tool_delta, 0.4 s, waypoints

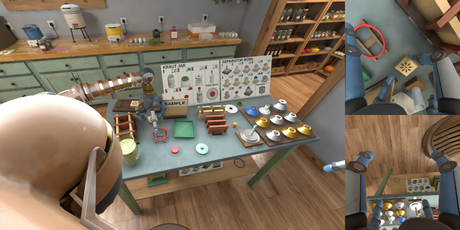R 607 453 145, 0 100 0, -79 0 61, 195, tips 0 -110 179, 109 0 179, 0 109 179, -109 0 179. L -128 631 633, 0 100 -2, -96 0 -27, 76, tips 0 48 179, 144 0 159, 0 -48 179, -144 0 159. Base. Head 37 44. Camera 684, 0 70 72, 100 0 0

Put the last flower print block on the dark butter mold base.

R500500500500500500500r500500500 L497500527501500499501t500500500i502500498m500501500r497500498 B500500500
